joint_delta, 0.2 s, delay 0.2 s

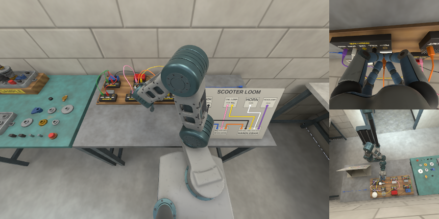R joints -15 -50 11 137 42 13 9, 547 230 935, 67 -10 -74, 59 67 45, 17, tips 0 -16 157, 15 0 156, 0 20 157, -18 0 157. Torso joints 575. Base. Head 2 56. Camera 11 165 1535, 55 2 -83, 3 -100 0

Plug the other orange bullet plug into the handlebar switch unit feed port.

R499501525506496477521496t500500500i500500500m500497499r504500499 B500500500
